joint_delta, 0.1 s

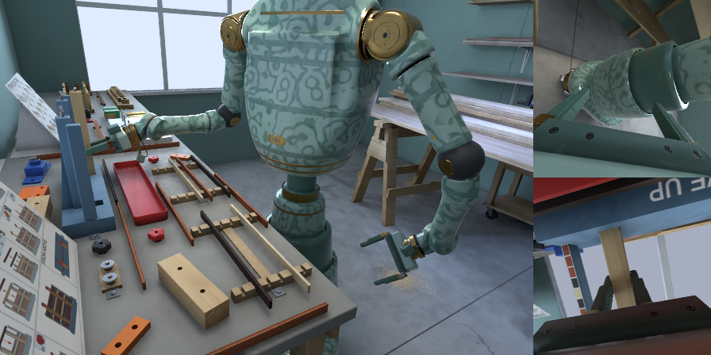R joints -11 19 17 105 1 -25 -146, 466 -482 918, 90 -34 -26, 35 94 -1, 30. L joints 6 43 -122 56 -100 -68 36, -7 277 628, 30 -72 -62, -45 -68 58, 110. Torso joints 391. Base. Camera 855 539 1258, -72 -58 -39, -64 77 4

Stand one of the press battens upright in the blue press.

R502495500489490514498470 L500500500499500500501500 B500500500
